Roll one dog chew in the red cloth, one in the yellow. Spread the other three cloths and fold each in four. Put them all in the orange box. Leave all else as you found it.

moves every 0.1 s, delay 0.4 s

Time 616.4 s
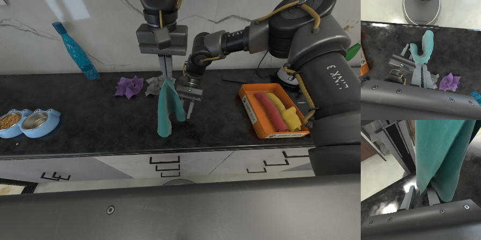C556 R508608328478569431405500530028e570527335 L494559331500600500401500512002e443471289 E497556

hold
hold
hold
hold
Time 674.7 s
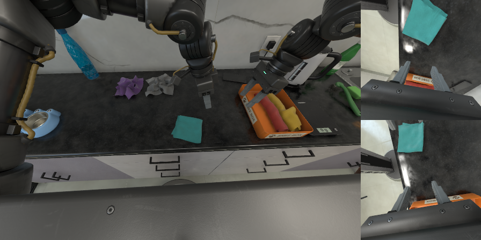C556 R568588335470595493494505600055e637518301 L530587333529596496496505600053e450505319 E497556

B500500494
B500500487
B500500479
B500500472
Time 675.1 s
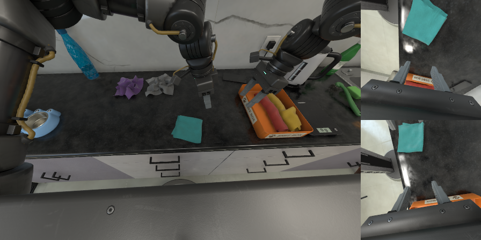C556 R568588335470595493494505600055e637518301 L530587333529595496496505600053e450505319 E497556

B500500464
R501500500 L501500500 B500500458
L501500500 B500500451
R501500499 B500500447
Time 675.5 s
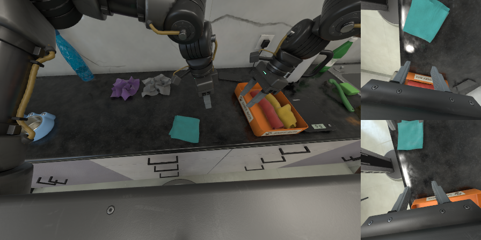C556 R568588335471595493494505600055e637518301 L530587333530595496496505600053e450505319 E497556

B500500441
R501499499 B500500435
B500500429
L501499499 B500500426
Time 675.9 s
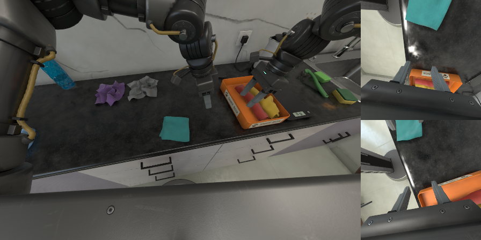C556 R568588335470595493494505600055e637518301 L530587333529595496496505600053e450506319 E497556

B500500423
B500500420
B500500415
R500500499 L500500499 B500500414
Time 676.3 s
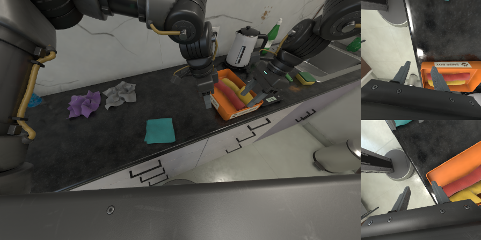C556 R569587335470595493494505600055e638518300 L530587333529595496496505600053e450505319 E497556

B500500411
R500500499500501500500 B500500411
B500500411
B500500411
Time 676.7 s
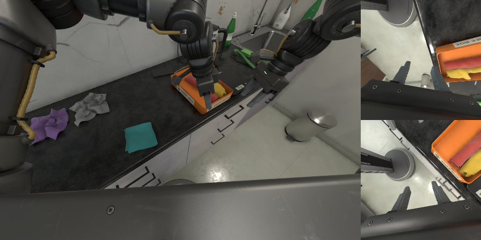C556 R569587335470595493494505600055e638518300 L531587333529595496496505600053e450505319 E497556

B500500412
B500500413
B500500415
B500500416
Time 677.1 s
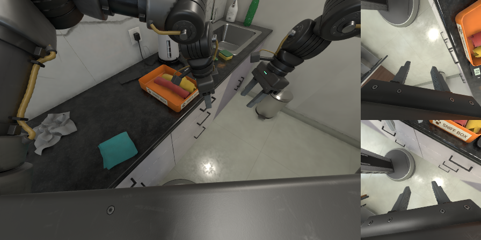C556 R568588335470595493495505600055e638518300 L531587333529596496496505600053e450505319 E497556

B500500420
B500500424
B500500430
B500500434
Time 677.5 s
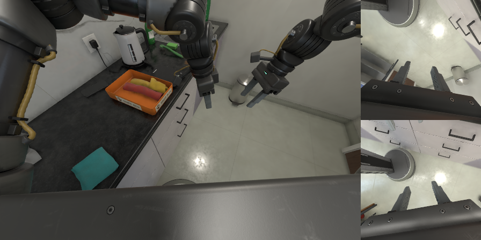C556 R568588335470595493495505600055e638518300 L531587333529596496496505600053e450505319 E497556

B500500440
L499500500 B500500445
B500500450
B500500457
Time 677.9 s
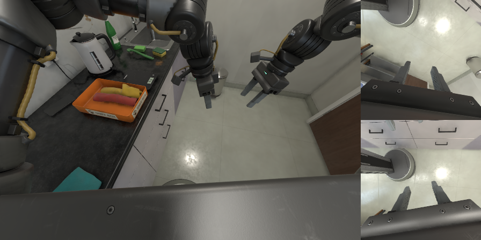C556 R568588335470595493495505600055e638518300 L531587333529596496496505600053e450505319 E497556

R499500501 B500500464
B500500471
B500500478
B500500485
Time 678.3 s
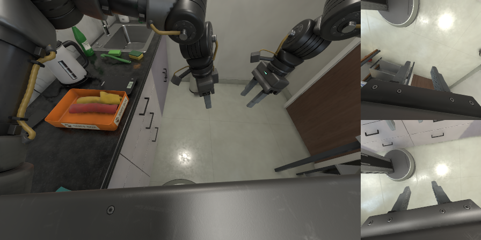C556 R568588335470595493495505600055e638518300 L530587333529596496496505600053e450505319 E497556

R498499500500499500500 L498500500 B500500492
B503500497
B510500500
B514500500
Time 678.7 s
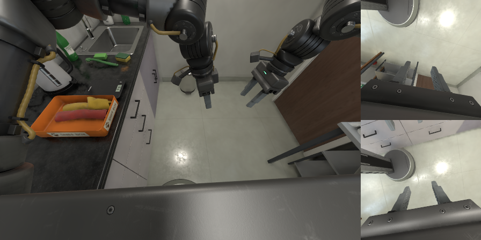C556 R568588335470595493495505600055e637518301 L530587333529596496496505600053e450505319 E497556

B512500498
hold
hold
B503500495
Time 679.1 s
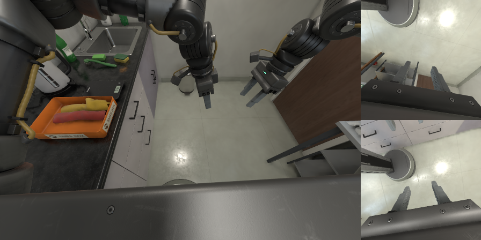C556 R568587335470595493494505600055e637518301 L530587333529596497496505600053e450506320 E497556

B504500496
L499500502 B505500497
B506500497
B507500496
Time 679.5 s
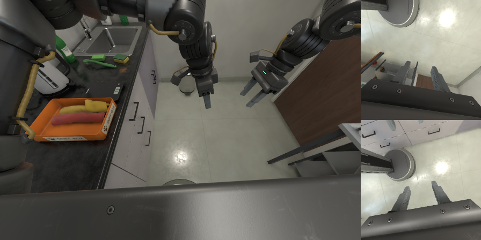C556 R568587335470595493494505600055e637518301 L530587333529596496496505600053e450506320 E497556

B507500495
B508500494
B510500494
B511500493
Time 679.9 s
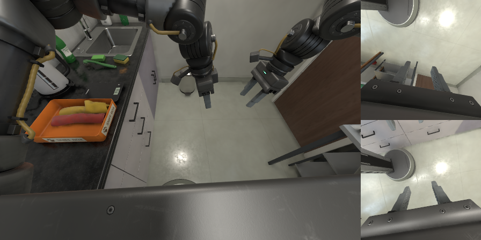C556 R568588335470595493494505600055e637518301 L530587333529595496496505600053e450505319 E497556

B512500491
B512499489
B513499487
B515499485
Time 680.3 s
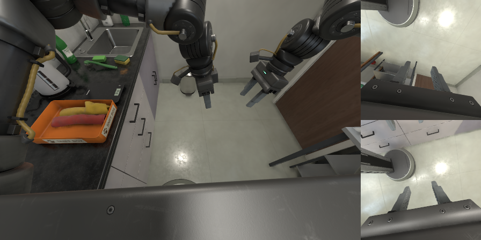C556 R568587335470595493494505600055e637518301 L530587333529596496496505600053e450505319 E497556

B517499484
B518500482
B519500481
B519500480
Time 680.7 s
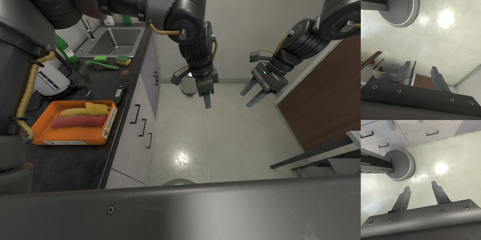C556 R568587335470595493494505600055e637518301 L530587333529596496496505600053e450505320 E497556

R500500499 B518500479
B518500479
B517500479
B517500479
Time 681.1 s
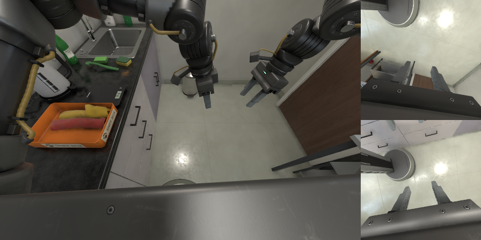C556 R568587335470595493494505600055e637518301 L530587333529596496496505600053e450505319 E497556

B517500478
B517500477
L500500500 B516500475
B515501475
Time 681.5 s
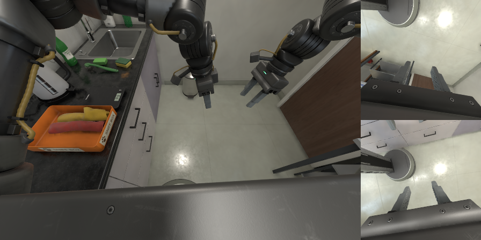C556 R568588335470595493494505600055e637518301 L530587333529596496496505600053e450505319 E497556

B514501475
B513501475
B512501474
B511501473
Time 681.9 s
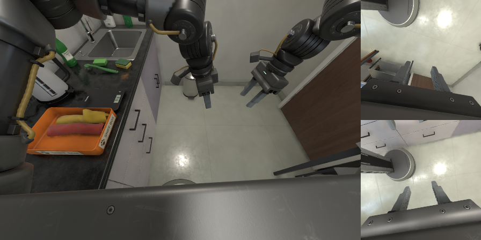C556 R568588335470595493494505600055e637518301 L530587333529596496496505600053e450505319 E497556

B510501471
B509501471
B509501471
hold
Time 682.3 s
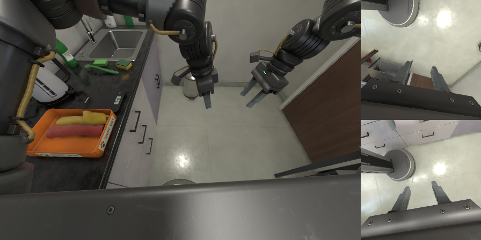C556 R568588335470595493494505600055e637518301 L530587333529595496496505600053e450505319 E497556

hold
hold
hold
hold
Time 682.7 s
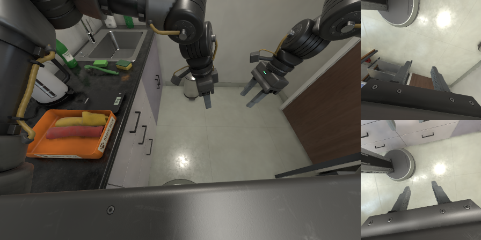C556 R568588335470595493494505600055e637518301 L530587333529596496496505600053e450505319 E497556

hold
hold
hold
hold
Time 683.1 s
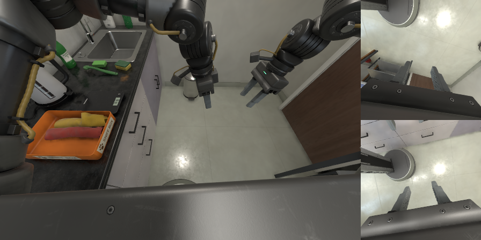C556 R568588335470595493494505600055e637518301 L530587333529596496496505600053e450505319 E497556

hold
hold
hold
B500500500
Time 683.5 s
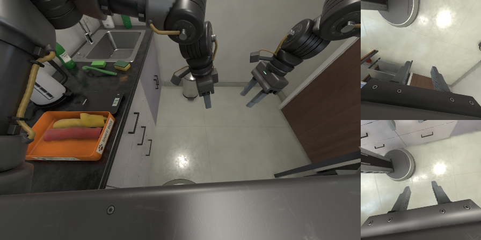C556 R568588335470595493494505600055e637518301 L530587333529596496496505600053e450505319 E497556

hold
hold
hold
hold
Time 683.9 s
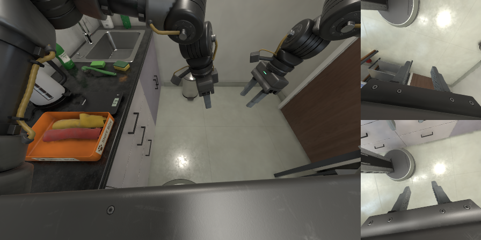C556 R568588335470595493494505600055e637518301 L530587333529596496496505600053e450506319 E497556

hold
hold
hold
hold
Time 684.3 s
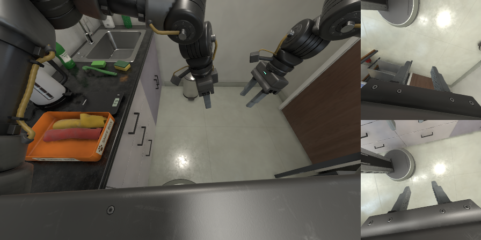C556 R568588335470595493494505600055e638518301 L530587333529595496496505600053e450505319 E497556

hold
hold
hold
hold
